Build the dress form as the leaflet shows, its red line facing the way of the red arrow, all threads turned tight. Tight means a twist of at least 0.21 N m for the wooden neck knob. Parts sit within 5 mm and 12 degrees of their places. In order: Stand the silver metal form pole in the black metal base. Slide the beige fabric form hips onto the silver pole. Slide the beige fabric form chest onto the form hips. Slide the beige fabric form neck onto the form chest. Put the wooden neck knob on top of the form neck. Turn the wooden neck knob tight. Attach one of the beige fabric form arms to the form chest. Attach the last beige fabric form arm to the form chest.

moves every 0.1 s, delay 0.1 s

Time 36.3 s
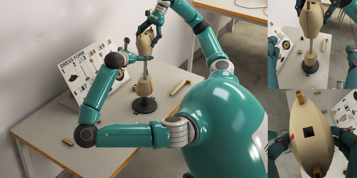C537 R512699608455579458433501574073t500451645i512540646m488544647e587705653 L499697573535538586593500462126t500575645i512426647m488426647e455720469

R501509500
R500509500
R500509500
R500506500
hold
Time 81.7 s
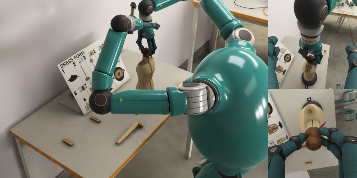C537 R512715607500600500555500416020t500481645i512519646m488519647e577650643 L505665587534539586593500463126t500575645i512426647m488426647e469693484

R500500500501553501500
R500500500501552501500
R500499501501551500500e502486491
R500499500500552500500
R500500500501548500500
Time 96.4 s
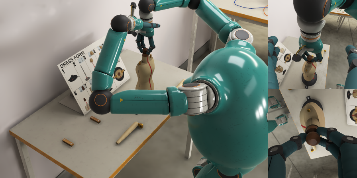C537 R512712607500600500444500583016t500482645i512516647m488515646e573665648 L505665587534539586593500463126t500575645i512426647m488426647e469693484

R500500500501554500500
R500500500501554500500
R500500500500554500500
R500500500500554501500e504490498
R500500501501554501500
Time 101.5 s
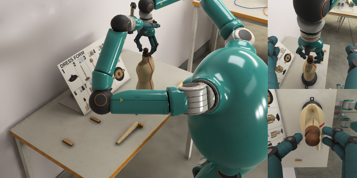C537 R512712607500600500586500449038t500472645i512527646m488527647e577651643 L505665587534539586593500463126t500575645i512426647m488426647e469693484

hold
hold
Rt500504500i500496500m500495500
R499500500t500505500
Rt500505500i500495500m500494500
Rt500505500i500495500m500494500
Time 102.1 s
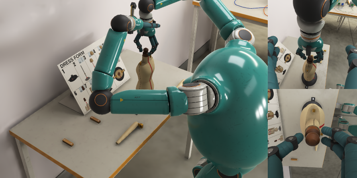C537 R512712607500600500588500452032t500475645i512524646m488524647e577651643 L505665587534539586593500463126t500575645i512426647m488426647e469693484

Rt500505500i500496500m500494500
Rt500505500i500495500m500494500
Rt500505500i500496500m500494500
Rt500499500i500495500m500499499
Rt500504498i500497499m500496498
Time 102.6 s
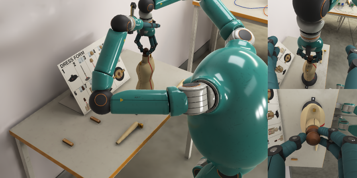C537 R512712607500600500588500452019t500481646i512518647m488517647e577651643 L505665587534539586593500463126t500575645i512426647m488426647e469693484

R500501500500502500500t500514495i500492497m500489496
R500501500500511500500t500522490i500487494m500484494
R500500500500518500500t500517493i500489496m500487496e501493497
R500500500500514500500m500487495
R500501500500507500500
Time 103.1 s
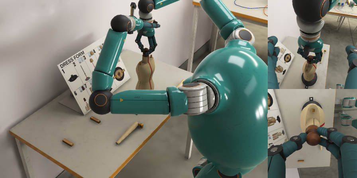C537 R512712607500600500578500438016t500483645i512516646m488516647e577650643 L505665587534539586593500463126t500575645i512426647m488426647e469693484

R500503501500509500500t500518492i500488495m500485494
R500505501501515500500t500520491i500486495m500483494
R500506500501518500500t500522489i500485494m500481492
R500507500500518500500
R500507500500512500500
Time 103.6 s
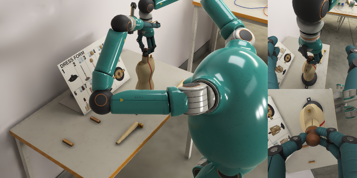C537 R512712607500600500562500422016t500483645i512515645m488516646e577649642 L506665587534539586593500463126t500575645i512426647m488426647e469693484

Rt500522490m500481493
hold
hold
R500506500500498500500
R500505500500495500500
R500504501501493500500
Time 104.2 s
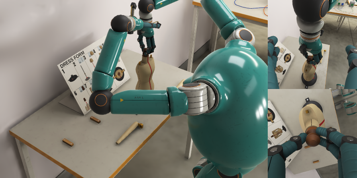C537 R512712607500600499558500419016t500483645i512515645m488516646e577649642 L506665587534539586593500463126t500575645i512426647m488426647e469693484

R500504501501492500500
R500503500500492500500
R500503500500493500500
R500503501
R500503501501498500500
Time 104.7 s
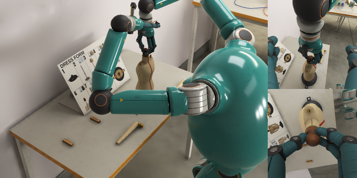C537 R512712607500600499569500427016t500483645i512515645m488516646e577650643 L505665587534539586593500463126t500575645i512426647m488426647e469693484

hold
hold
R500501500t500512496i500493498m500490497 L499504499496499502500t500491500i500508499m500508499
R500499500t500499500i500499500m500499500 L498509497492498505500t500487500i500512499m500512499
R500497500t500499500i500502500m500501500 L496518493489498507500t500488500i500510499m500510499
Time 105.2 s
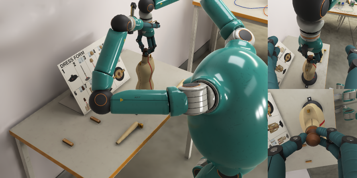C537 R512712607500600500569500428016t500482645i512515646m488516646e577650643 L505666587533541585593500463126t500573646i512429647m488429647e469692484

R500495500t500498500i500503500m500503500 L493529488486498508500t500491500i500511500m500511500
R500491500t500497500i500504500m500504500 L491539483485498509500t500494500i500512500m500512500
R500488500t500492500i500508500m500509500 L491544481485499509500t500494500i500512500m500512500
R500485500t500487500i500514501m500514500 L490547482485499508500t500494500i500512500m500512500
R500484500 L490548482486499507500t500494500i500512500m500512500
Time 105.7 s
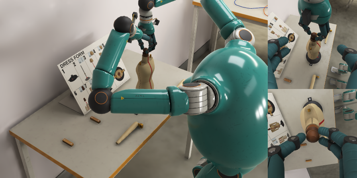C537 R512708607499600500570500428027t500477645i512520646m488521647e578648642 L501683580523565573594505466092t500557646i512448647m488448647e469689480

R500489500i500508500 L491548482487500506500t500493500i500512500m500512500
R500496500i500504500 L491548482487500506500t500492500i500512500m500512500
Rt500499500 L491548482487500506500t500491500i500505500m500505500
L491547483487501505500t500491500i500505500m500505500
L491548483487501505500t500491500
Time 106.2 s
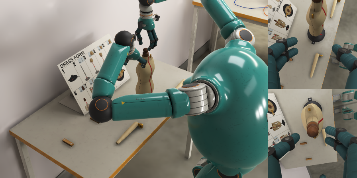C537 R512704607500600500570500428049t500466645i512532647m488533647e578647641 L496709570513583555593508465065t500546646i512464647m488464647e470693473

L492548483488501505500t500498500i500501500m500501500
L492549483488502505500t500494499i500506499m500506499
L492549483488502505500t500497500i500501500m500501500
L492548484488502505500t500495500
L493548484488503505500t500494499i500503500m500503500
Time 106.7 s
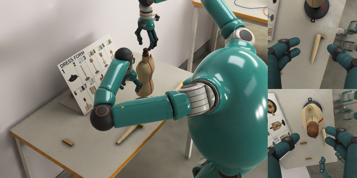C537 R512704607500600500570500428049t500466645i512533647m488533647e578647641 L491736560507594534592508461051t500537645i512469646m488469646e471700470

L493548484488504505500t500498500i500499500m500499500
L494549484488504504500
L494549485488504504500
L494549486488505505500
L495548488488506506500
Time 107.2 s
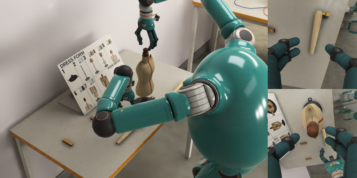C537 R512704607500600500570500428049t500466645i512533647m488533647e578647641 L487763551501599511588505453049t500534646i512468646m488468646e472709471

L496544490488507505500
L498533493490506504500
L499522496493505504500
L500510499496503502500
L500504500
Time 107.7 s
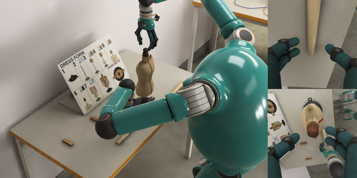C537 R512704607500600500570500428049t500466645i512533647m488533647e578647641 L485783545492599492582502443050t500534646i512467646m488468646e474718478

hold
hold
L499509499t500496500i500504500m500504500
L498518499500499500500t500495500i500505500m500505500
L499521499t500495500i500505500
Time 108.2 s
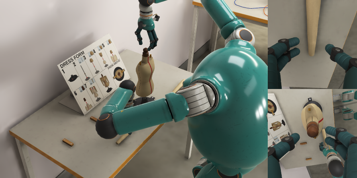C537 R512704607500600500570500428049t500466645i512533647m488533647e578647641 L485787545492599490582501442046t500532646i512469646m488469646e474720479

L499518500t500495500i500505500m500505500
L500515500t500495500i500505500m500505500
L500512500t500495500i500505500m500505500
L500507499t500495500i500505500m500505500
Lt500495500i500504500m500505500
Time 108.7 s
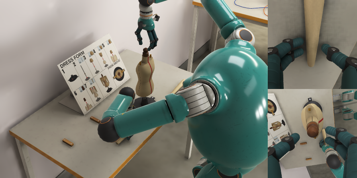C537 R512704607500600500570500428049t500466645i512533647m488533647e578647641 L484795545492599490582501443032t500525646i512476646m488476646e476723479

L501502499t500495500i500504501m500505500
Lt500495500m500505500
Lt500495500i500504500m500505500
Lt500495500i500505500m500505500
Lt500500499i500506500m500499500
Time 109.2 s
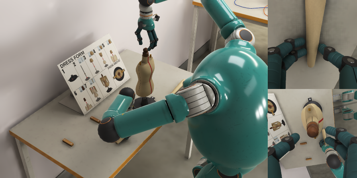C537 R512704607500600500570500428049t500466645i512533647m488533647e578647641 L484795545492599491582502443021t500519646i512478647m488482647e476723479

Lm500499500
Li500506500
hold
R500500500500501499500t500496500i500504500m500504500 L501501498
R504501502499504497500t500494500i500505500m500505500 L501490498t500497499i500504499m500504499
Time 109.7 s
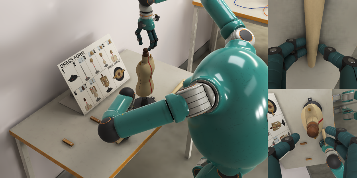C537 R512704607500600500570500428049t500466645i512533647m488533647e578647641 L484795545491599491582502443021t500519645i512481647m488481647e476723479

R509503505498507495500t500495500 L503477500500500499500t500488495i500510496m500511496
R519506511497511493500i500503500 L512466507503502499500t500479491i500515493m500517493
R528510515495513491500 L524464513506505498500t500477490i500517493m500517493
R533513517494514490500e521507515 L532467519509507497500t500478490
R534515518494515490500e524506515 L537474523510509497500
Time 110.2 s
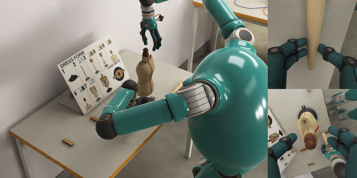C537 R520707611510599494558490419059t500461645i512538647m488537647e582648645 L490782548493600496580503440016t500517644i512483646m488484646e474718479

R534516517493515490500 L539478527511509496500
R533516516493514490500 L539480528510509495500
R531517516492514490500 L539482530510510495500
R530518515492514490500 L538484532509510496500
R528517513492514491500 L538485533509509496500
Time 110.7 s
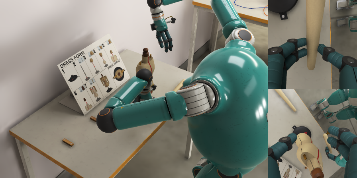C537 R538715620524594477530470410060t500461645i512538647m488537647e595654653 L510770563501599516569511429016t500517644i512483646m488484646e474719489

R526516512492514491500 L537486534509509495500
R524517511491514491500 L535487535508510494500
R522518510491514491500 L534487536508510495500
R521518508490513491500 L534488537508510494500
R519517506490513491500 L534489538508510494500
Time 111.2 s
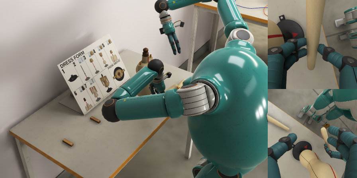C537 R552724626530584455499453412060t500461645i512538647m488537647e607661659 L530763582513595529557517419016t500517644i512483646m488484646e478722507

R517516505490513491500 L532489540508511493500
R516516503491513491500 L530490540508512493500
R513515501491512491500 L527491539508511492500
R511513499491512491500 L524492535508511492500
R507510497492509493500 L515495524506510493500
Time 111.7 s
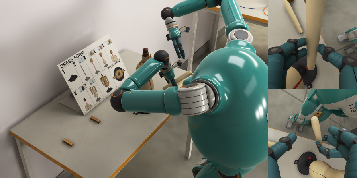C537 R561733628530569434470440425060t500461645i512538647m488537647e614668662 L547757604532587538542523412016t500517644i512483646m488484646e486723524

R504507496494507495500 L507498513504507494500
R501504497 L502500505
L501500501502501499500
hold
hold
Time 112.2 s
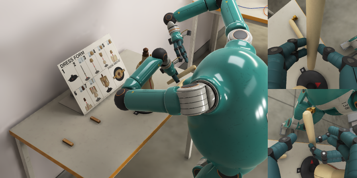C537 R563736626527560425458437435060t500461645i512538647m488537647e615671663 L552755611543581540534526410016t500517644i512483646m488484646e489725527

R505506495499500502500t500504500i500496500m500496500
R509511490498500505500t500505500i500495500m500495500
R511514487498500506500t500505500i500495500m500495500e511501500
R510514486498500505500t500505500i500495500m500495500
R508513487499500503500t500505500i500495500m500495500
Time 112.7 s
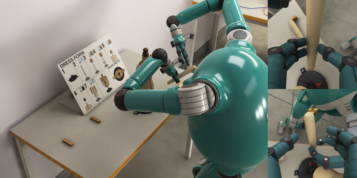C537 R566740623524560424462433436052t500465645i512534647m488533647e618672663 L552756611543581540534527410016t500517644i512483646m488484646e489725527

R506510490499500502500t500505500i500495500m500495500
R505508491t500505500i500495500m500495500
R503507492500500501500t500505500i500495500m500495500
R502504495t500505500i500495500m500495500
R501502498t500505500i500495500m500495500
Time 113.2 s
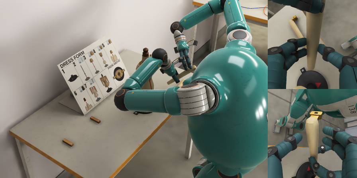C537 R569745617522560423464431437037t500472645i512527647m488526647e621673663 L552756611543581540534527410016t500517644i512483646m488484646e489725527

Rt500505500i500495500m500495500
Rt500505500i500495500m500495500
Rt500505500i500495500m500495500
Rt500505500i500495500m500495500
Rt500501500i500499500m500499500
